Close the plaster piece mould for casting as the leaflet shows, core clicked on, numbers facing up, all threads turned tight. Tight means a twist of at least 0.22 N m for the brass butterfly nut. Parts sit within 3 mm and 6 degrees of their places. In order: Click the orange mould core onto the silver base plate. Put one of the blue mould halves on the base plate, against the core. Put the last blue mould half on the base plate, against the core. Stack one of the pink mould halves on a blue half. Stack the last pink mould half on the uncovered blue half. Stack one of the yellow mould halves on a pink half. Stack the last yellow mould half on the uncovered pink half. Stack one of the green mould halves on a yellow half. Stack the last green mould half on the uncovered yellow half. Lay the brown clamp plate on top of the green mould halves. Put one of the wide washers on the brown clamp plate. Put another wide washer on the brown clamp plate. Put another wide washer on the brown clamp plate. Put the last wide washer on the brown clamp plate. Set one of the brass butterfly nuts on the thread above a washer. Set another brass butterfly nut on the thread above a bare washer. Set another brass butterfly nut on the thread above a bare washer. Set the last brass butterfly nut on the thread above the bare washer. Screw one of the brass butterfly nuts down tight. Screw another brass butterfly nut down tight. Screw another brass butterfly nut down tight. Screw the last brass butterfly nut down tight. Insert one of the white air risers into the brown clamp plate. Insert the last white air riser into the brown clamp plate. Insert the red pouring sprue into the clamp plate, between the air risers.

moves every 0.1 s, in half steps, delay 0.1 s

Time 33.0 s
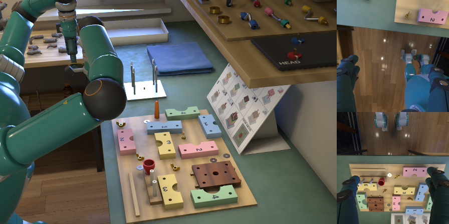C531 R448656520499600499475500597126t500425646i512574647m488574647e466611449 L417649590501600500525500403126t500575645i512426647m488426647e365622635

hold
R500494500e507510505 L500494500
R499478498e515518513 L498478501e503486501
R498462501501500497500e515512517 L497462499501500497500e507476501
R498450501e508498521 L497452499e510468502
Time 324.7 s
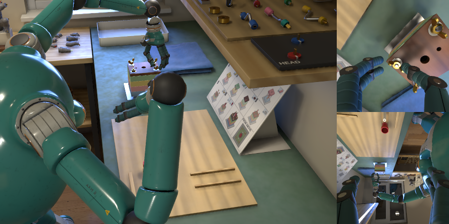C531 R486637480474564572406500467126t500425646i512574647m488574647e488664403 L492682650508599493422510562036t500527645i512474647m488474647e418610635

L540500469
L514500453t500498500
L487500451t500496500
L459500467t500495500
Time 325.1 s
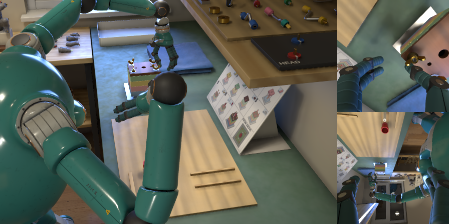C531 R487637480474564572406500467126t500425646i512574647m488574647e488664403 L498682644508599494422510562039t500531646i512474647m488474647e420608633

L445500492
L452502524
L473504549t500502500
L506504553t500503500
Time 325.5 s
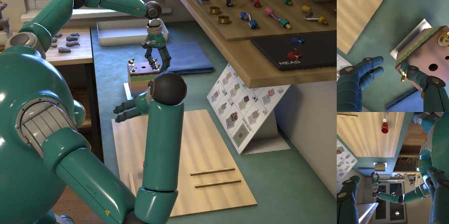C531 R486637480474564573406500467126t500425646i512574647m488574647e488664403 L490681644508599494422510562033t500524645i512474647m488474647e412608636

L533502539t500504500
L546500511t500503500
L546500480t500501500
L525500456e517488489
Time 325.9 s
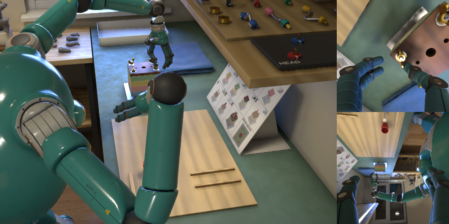C531 R486637480474564572406500467126t500425646i512574647m488574647e488664403 L496682650508599493422510562039t500530646i512474647m488474647e421611633

L497500450t500497500e489478496
L469500460t500496499
L448502481t500495499
L447504515
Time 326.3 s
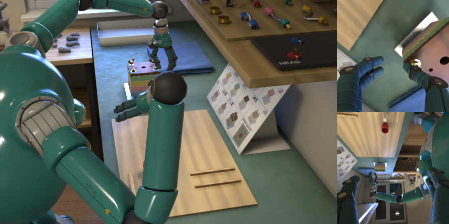C531 R487637480474564573406500467126t500425646i512574647m488574647e487664403 L495682641508599494422510562034t500526645i512474647m488474647e416606635

L462504541
L492504551t500504501
L521502547
L543502523t500505501
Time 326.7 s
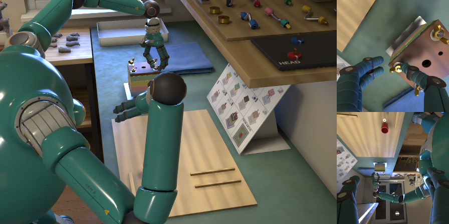C531 R486637480474564573406500467126t500425646i512574647m488574647e488664403 L490682649508599493422510562034t500525645i512474647m488474647e415609636

L550502493t500502501
L534500465
L511500450
L480500454t500496500
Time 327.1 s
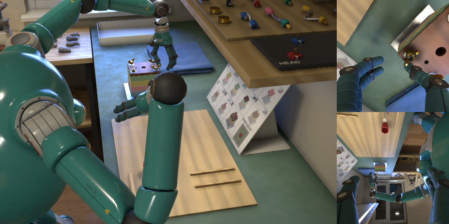C531 R487637480474564572406500467126t500425646i512574647m488574647e488664403 L498682646508599494422510562040t500532646i512474647m488474647e422609633

L454502469t500496499
L447502502t500497499
L455502531
L482504545t500503501
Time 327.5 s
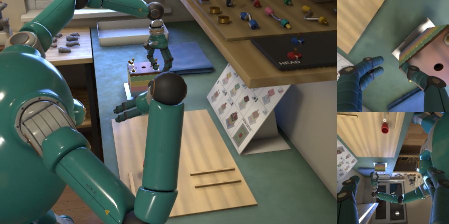C531 R486637480474564573406500467126t500425646i512574647m488574647e487664403 L491682643508599494422510562032t500523645i512474647m488474647e413607636

L507504546t500498501i500504500m500505500
L512504530501500502500t500497501i500510500
L504504513504500503500t500501500i500505500m500505500
L498502505504500504500t500501500i500505500m500505500e507492492
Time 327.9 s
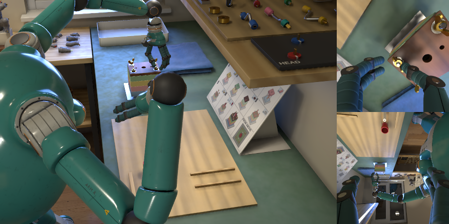C531 R486637480474564573406500467126t500425646i512574647m488574647e488664403 L491683650507600494422509562028t500524646i512479647m488478647e416609636

L497500504505500506500i500504500m500505500
L495502503505500506500t500495499i500503499m500502499
L496500504504500504500t500485495i500509496m500509496
L496502504505500506500t500497500i500501500m500502500
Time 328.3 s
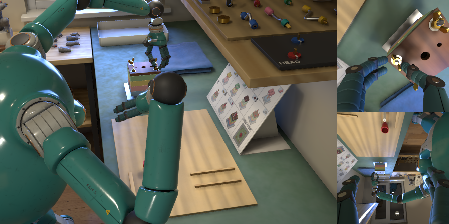C531 R487637480474564573406500467126t500425646i512574647m488574647e488664403 L490683651503600498422504562022t500522645i512484646m488483646e417608634

L496502504505500506500t500500501m500500501
Lt500492497i500505499m500505499
Lt500478490i500516493m500516493
Li500516493m500516493
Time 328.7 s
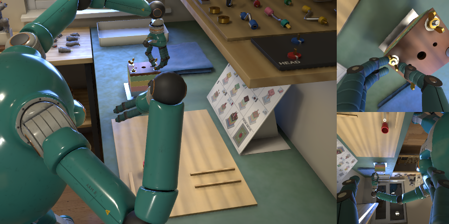C531 R487637480474564573406500467126t500425646i512574647m488574647e488664403 L490683651500600500422500562010t500515644i512488645m488488645e418608634

Lt500490496i500510497m500507498
L502500499500508500500t500499501i500504500m500499502
L504500498500548500500t500505503i500499501m500495503
L503502496500588500500t500505502i500498501m500495502
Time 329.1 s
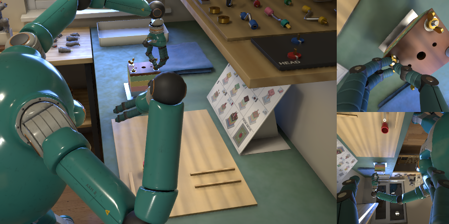C531 R486637480474564573406500467126t500425646i512574647m488574647e488664403 L490683651500600500426500568001t500510643i512491645m488494643e418608634

L503502496500606500500t500504502m500495502
L502502495500610500500t500502501i500499501m500496502
L502502495500610500500m500497501
L500500496500610500500t500501500i500499500e495506503
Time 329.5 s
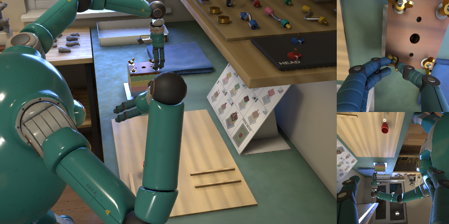C531 R486637480474564573406500467126t500425646i512574647m488574647e488664403 L490683650500600500497500600011t500516645i512488646m488489646e418611635

L497500495500610500500
L497500495500610500500m500499500
L496502497498610501500e495504503
L496500497498608501500
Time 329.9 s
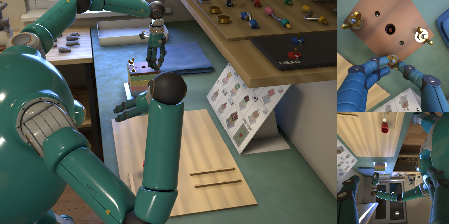C531 R486637480474564573406500467126t500425646i512574647m488574647e488664403 L490683649500600500572500569014t500518645i512486646m488487646e417612636

L496500497499592498500
L496500500499572498500
L498500501500554500500i500503500
L498500501500540500500t500498499
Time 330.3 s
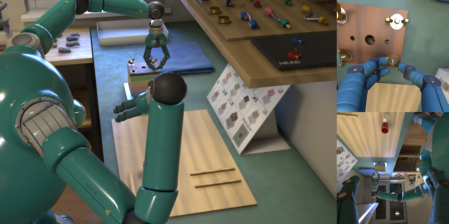C531 R486637480474564573406500467126t500425646i512574647m488574647e488664403 L489683648500600500599500513015t500518645i512485647m488487646e415613637

L498500501500522500500i500504499m500501500
hold
hold
L501502502500510500500t500494498i500506498m500502499
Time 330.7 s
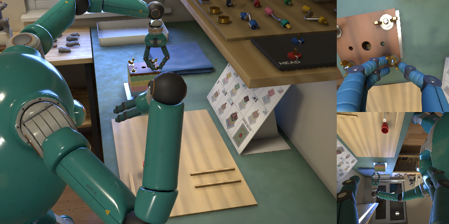C531 R486637480474564573406500467126t500425646i512574647m488574647e488664403 L489683648500600500600500499016t500519645i512484647m488487646e415613637

L500502500500520500500t500485494i500513495m500509496
L498500501500524500500t500475488i500522490m500517492
L498500501500524500500t500471484i500527487m500519490
L498500501500524500500t500474486m500513494
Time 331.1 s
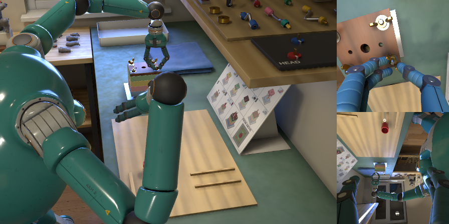C531 R487637480474564573406500467126t500425646i512574647m488574647e488664403 L489683648500600500599500485003t500513643i512486646m488499641e415614637

L496498502500524500500i500528487
L496498502499524498500m500507497
L498498501499522498500i500527487
L498498501500518500500t500477487i500526487m500506497e499492498
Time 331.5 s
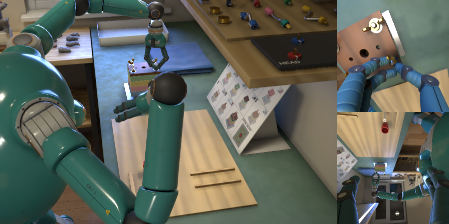C531 R487637480474564573406500467126t500425646i512574647m488574647e488664403 L488683648500600500595500469001t500512643i512487646m488501640e414614638

L498500501500512500500
L498500501500510500500t500478489m500505498
L498498501500510500500
L498500501500510500500t500479489i500525488m500504498
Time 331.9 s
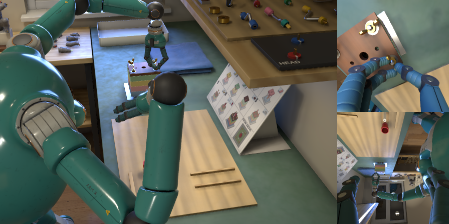C531 R486637480474564573406500467126t500425646i512574647m488574647e488664403 L488683648500600500592500462001t500512644i512487646m488501641e415613637

L498500501500510500500m500503498
L498500501500510500500t500480490i500524489m500503499
L498500501500510500500m500502499
L498500501500510500500
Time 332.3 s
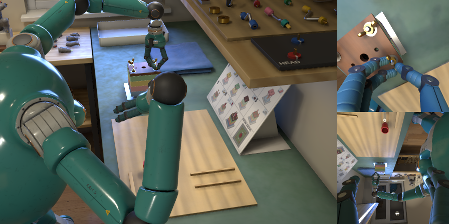C531 R487637480474564573406500467126t500425646i512574647m488574647e488664403 L488683649500600500590500456002t500513644i512486647m488501641e415613637

L498500501500510500500t500481490m500502499
L499500503500510500500t500481491i500523489
L499500503499510498500t500482491m500501500
L498500501499510498500
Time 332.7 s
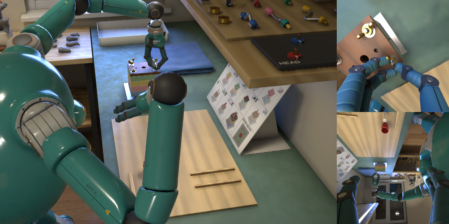C531 R486637480474564573406500467126t500425646i512574647m488574647e488664403 L488683649500600500587500451002t500513644i512486647m488501641e414614637

L498500501500510500500
L499500503500512500500
L499500503500512500500
L500500500500498500500t500483491i500523489m500500499
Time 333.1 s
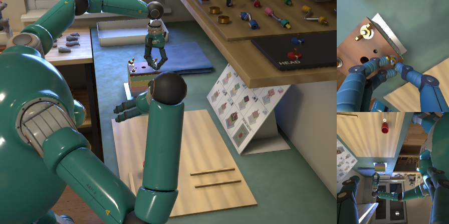C531 R486637480474564573406500467126t500425646i512574647m488574647e488664403 L488683649500600500584500446002t500513644i512486647m488501641e414614638

hold
Lt500483492
Lm500501500
hold
Lt500486494i500518492
L500500500500498500500t500495498i500507498m500501500
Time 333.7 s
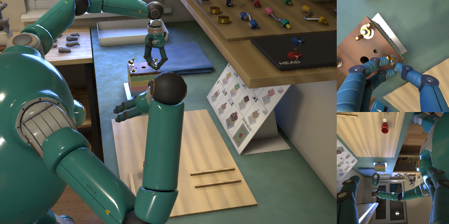C531 R486637480474564573406500467126t500425646i512574647m488574647e488664403 L488683649500600500586500448002t500513644i512487647m488500641e414614637

L500500500500494500500t500501500i500499500m500499500
L500500500500490500500t500502500i500498500m500498500
L500500500500488500500t500503500i500497500m500496500
L500494500502490499500t500503500i500496500m500495500
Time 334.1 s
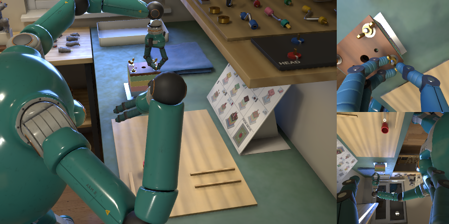C531 R486637480474564573406500467126t500425646i512574647m488574647e488664403 L488683649500600500589500455007t500515644i512484647m488499641e414614637

L500488500502492499500t500506500i500496500m500488503
L502482499t500504501m500487504
L502482499m500488504
L500482500498498501500m500492503
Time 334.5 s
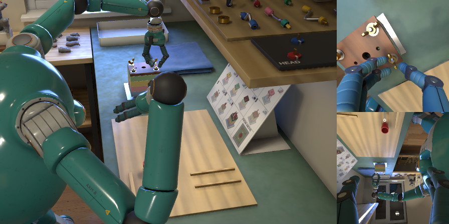C531 R486637480474564573406500467126t500425646i512574647m488574647e488664403 L488680649500600500591500458020t500520645i512481647m488486645e414612637

L498482501498494501500m500495502
L495480503500478500500m500497501
L490478507501462502500t500503500i500497500m500495500
L483482511501442502500t500507500i500493500m500492500
